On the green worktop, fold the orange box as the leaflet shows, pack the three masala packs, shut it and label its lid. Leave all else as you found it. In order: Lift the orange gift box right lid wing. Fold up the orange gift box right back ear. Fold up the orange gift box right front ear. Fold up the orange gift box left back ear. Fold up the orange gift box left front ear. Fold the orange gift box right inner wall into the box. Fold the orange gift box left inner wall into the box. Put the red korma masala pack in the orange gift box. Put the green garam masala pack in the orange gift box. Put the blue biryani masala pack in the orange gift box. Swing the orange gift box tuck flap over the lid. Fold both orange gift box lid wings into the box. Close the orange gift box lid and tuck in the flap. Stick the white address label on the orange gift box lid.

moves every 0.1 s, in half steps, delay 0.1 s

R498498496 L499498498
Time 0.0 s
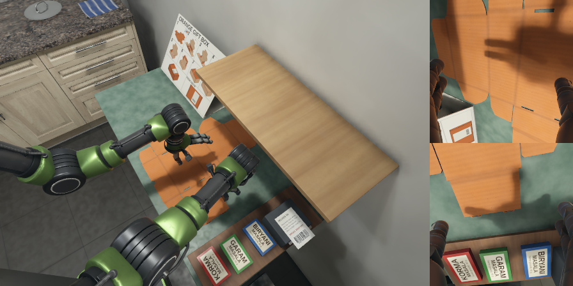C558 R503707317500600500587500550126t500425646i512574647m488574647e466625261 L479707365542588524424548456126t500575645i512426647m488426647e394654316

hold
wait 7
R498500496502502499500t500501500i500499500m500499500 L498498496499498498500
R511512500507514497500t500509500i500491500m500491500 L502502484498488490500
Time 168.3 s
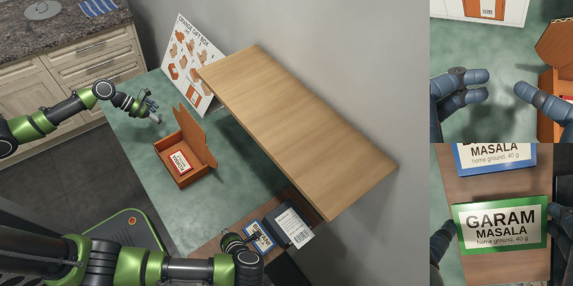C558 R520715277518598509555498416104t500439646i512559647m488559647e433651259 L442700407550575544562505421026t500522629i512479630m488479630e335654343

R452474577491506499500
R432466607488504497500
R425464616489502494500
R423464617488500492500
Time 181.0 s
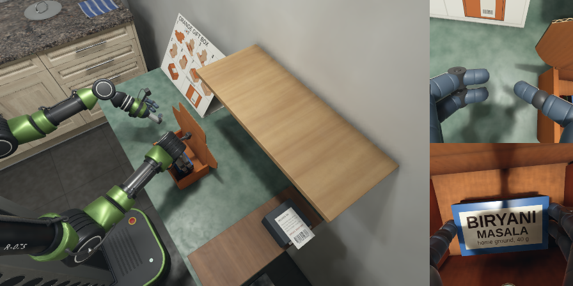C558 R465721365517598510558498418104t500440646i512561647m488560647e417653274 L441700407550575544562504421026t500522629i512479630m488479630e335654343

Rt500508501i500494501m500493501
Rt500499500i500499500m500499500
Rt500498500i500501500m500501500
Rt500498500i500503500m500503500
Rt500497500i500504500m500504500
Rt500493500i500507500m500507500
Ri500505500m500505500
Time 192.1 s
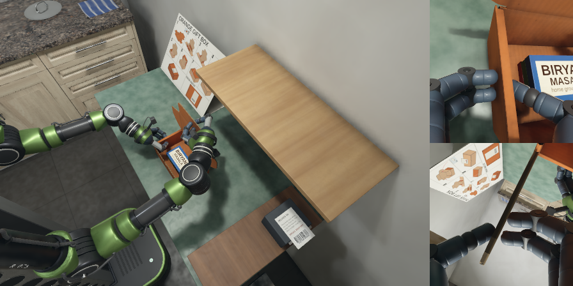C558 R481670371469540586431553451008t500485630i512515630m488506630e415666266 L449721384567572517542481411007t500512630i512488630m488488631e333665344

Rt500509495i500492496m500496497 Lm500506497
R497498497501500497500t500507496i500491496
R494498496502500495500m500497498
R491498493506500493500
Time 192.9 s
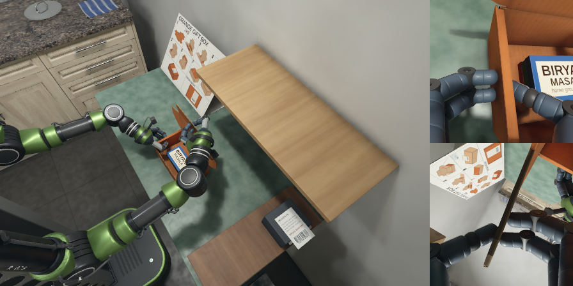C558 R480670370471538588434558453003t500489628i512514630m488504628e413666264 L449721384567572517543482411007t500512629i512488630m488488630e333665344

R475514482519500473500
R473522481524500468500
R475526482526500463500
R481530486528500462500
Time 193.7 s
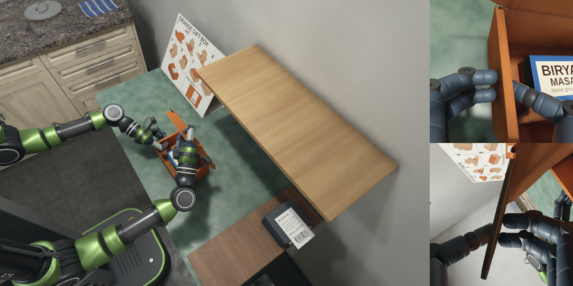C558 R473675366481524595460587471001t500488628i512510629m488503628e406666259 L449721384567572517543482411007t500512629i512488630m488488630e334665344

R491530493528500464500i500499500
R491532495526500465500t500508496i500498499m500497498
R494534496526500465500t500508497m500496498
R497536499526500463500
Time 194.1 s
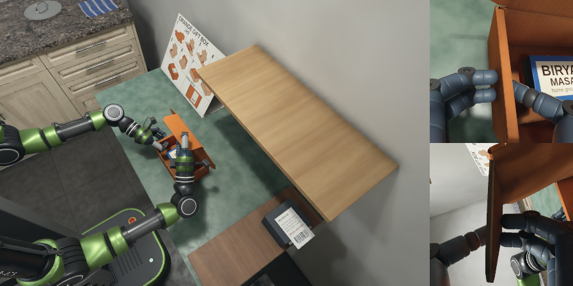C558 R472679364486511598481597486000t500488628i512508628m488504628e408666261 L449721384567572517543482411007t500512629i512488630m488488630e334665344

R503540501526498463500t500507497i500499500
R507542506526498465500m500495497
R513542510522498471500m500494496
R516538513515498479500
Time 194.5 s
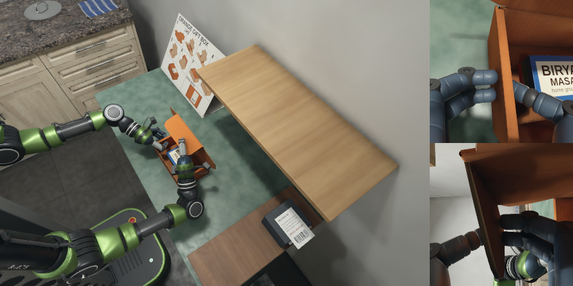C558 R472686364487497599506600504000t500488629i512506627m488506630e417665266 L449721384567572518543482411007t500512629i512488630m488488630e334665344

R513526510508498488500
Rt500509495
hold
Lt500492496m500507496
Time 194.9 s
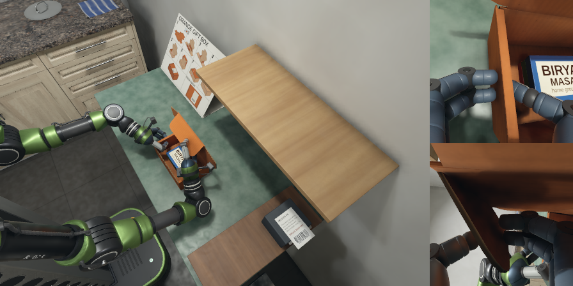C558 R475689366486490599517598512003t500486630i512506627m488507631e426663273 L449721384567572517543482411007t500512629i512488630m488488630e333665344

hold
R496504500497500503500t500508496m500493495 Lt500494497i500505498m500505497
R490494496490500513500t500503499m500497499 Lt500498499i500502500m500502499
R481480491483500522500t500499500i500501500m500501500 Lt500501500i500499500m500499500
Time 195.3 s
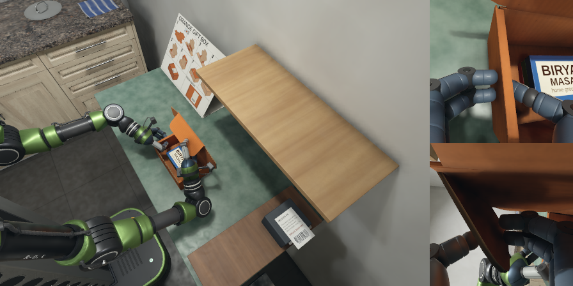C558 R475689366486491599516598511003t500486630i512506627m488507631e426663273 L449721384567572517543482411007t500512630i512488630m488488630e334665344

R477470488479498528500t500498500i500502500m500502500 Lt500502500i500498500m500498500
R480464489478498531500t500496500i500504500m500504500 Lt500503499i500496500m500496500
R486466493478500531500t500496500i500505500m500505500 Lt500504499i500495500m500495500
R492468497479500533500t500488499i500514502m500515500 L497496499t500513500i500488500m500488500
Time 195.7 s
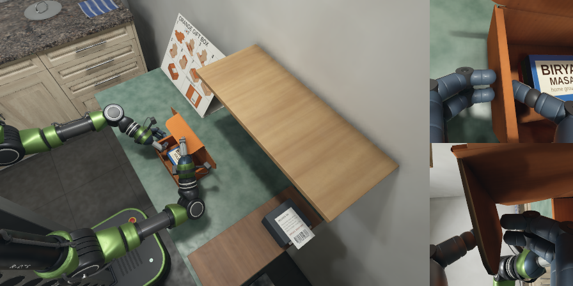C558 R472685364486501599500600499009t500482631i512508627m488510631e416666266 L449721383567572517542481411012t500515629i512485630m488485630e333665344

R497470497480500530500t500480499i500519503m500517500 L486484497t500517500i500485500m500485500
R498470496482500529500t500481499i500517503m500516500 L474470494
R501476478487502521500t500493499i500512501m500511499 L463460490
R503484460492502508500t500502499 L462460492
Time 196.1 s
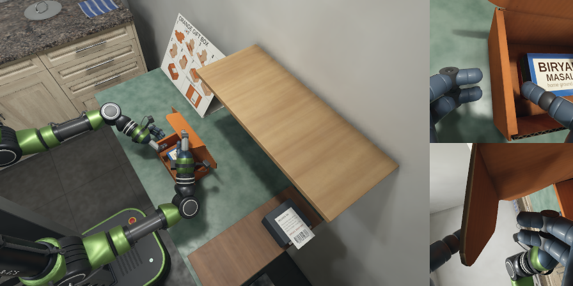C558 R472681364485510598484598488042t500465630i512524630m488525631e408666261 L447719383567572517542481411040t500529629i512472630m488472631e332665342

R501494456495500487500t500505500 L475464502500504500500
R499502468492496471500m500501500 L492472516501508502500
R501508478488494462500 L507476527503512503500
R503510481487494458500 L511480532504512505500
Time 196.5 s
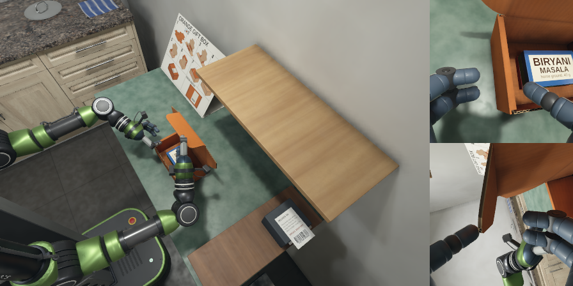C558 R472679358486515598487598483046t500467630i512530630m488531630e405666259 L442712383568572516541481411046t500532629i512469630m488469631e329664339

R505512481487494458500 L512480534506512504500
R504514479485494459500 L510478533506512504500
R508516477485492459500 L510476535508512503500
R512516477483492459500 L510474535510512502500
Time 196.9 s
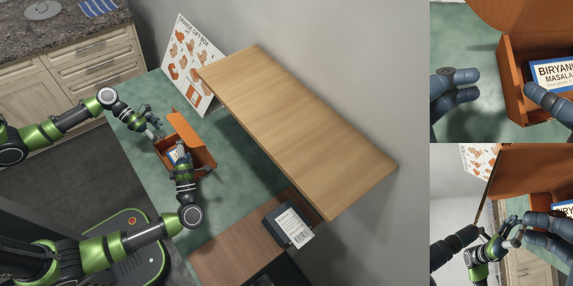C558 R473682354488528595516595474046t500468630i512530630m488531630e406666259 L445708390567573513533486407046t500532629i512469630m488469631e335665343

R519516477483492459500 L512474538510512502500
R523514477483492459500 L512476538509512501500
R526510474483490459500 L514476538509512501500
R528506473482490458500 L513474536511512500500
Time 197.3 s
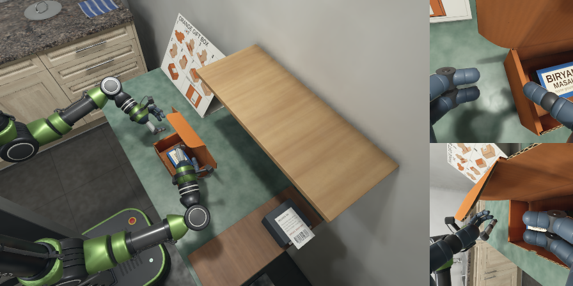C558 R477685350492540591540585466046t500468630i512530630m488531630e408666260 L447704397567573512526491404046t500532629i512469630m488469631e341666347

R529500470483490459500 L514474533511512500500
R531496470483490459500 L513474531511512500500
R532492469481490460500 L514474529511512500500
R535490470481490460500 L513474527511512500500
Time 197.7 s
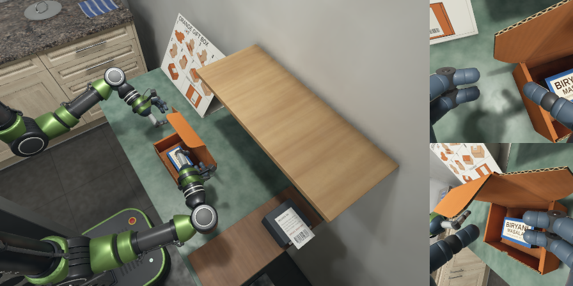C558 R482686345498550586562568461046t500468630i512530630m488531630e412666262 L450700403568572511519498402046t500532629i512469630m488469631e347666353

R539486473483490459500 L516474522508514499500
R541484478483490459500 L515476515506514500500
R545484488483490459500 L517476510506514500500
R549486497481488460500 L516476506506514500500
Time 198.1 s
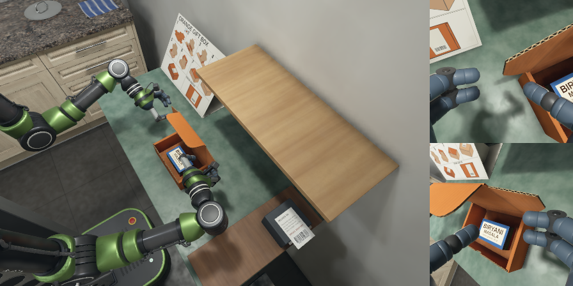C558 R489684341506558581577549460046t500468630i512530630m488531630e416666263 L453696406569572510512502401046t500532629i512469630m488469631e351666357

R549490508482486462500 L516478502504516498500
R546496517480486463500 L515480500502516499500
R538508523479484465500 L514482496499514503500
R526518526477480466500 L512482493497514503500
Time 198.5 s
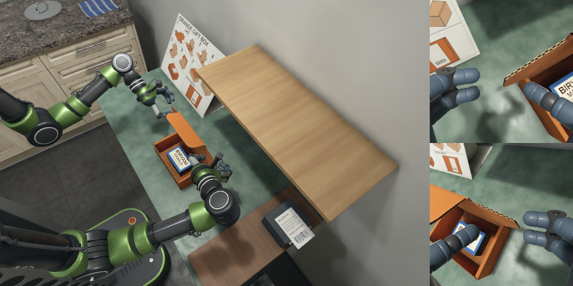C558 R498683341514564575589525462046t500468630i512530630m488531630e424664266 L456692407570571505502505400046t500532629i512469630m488469631e356665362

R513528521475478471500 L511484489495512504500
R503530516477478475500 L511484489495512504500
R498522510483484485500
hold
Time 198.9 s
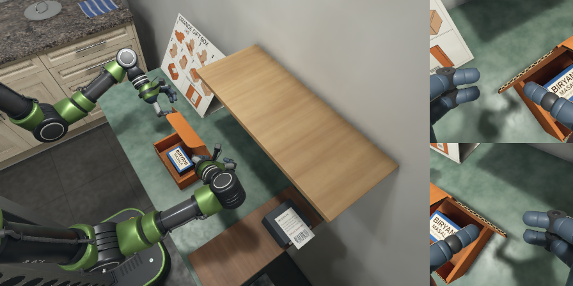C558 R501688346518572567596501473046t500468630i512530630m488531630e430663269 L458689405568573497494502400046t500532629i512469630m488469631e360664365

R497502499
R498500496499500498500
hold
hold
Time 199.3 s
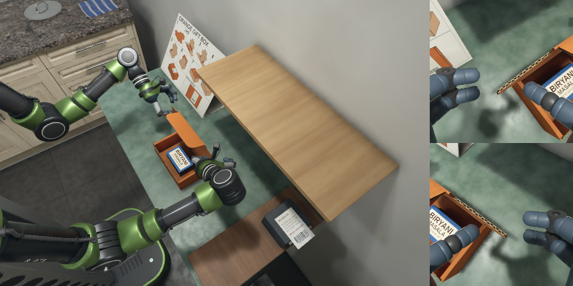C558 R501689346517573566597499475046t500468630i512530630m488531630e430663270 L459689405568573497493502400046t500532629i512469630m488469631e360664366

R487506516499500503500 L513506484498502501500
R477512533 L527512467497502503500
R469518546498500505500 L537518454
R468518544497502503500 L537518454497500503500
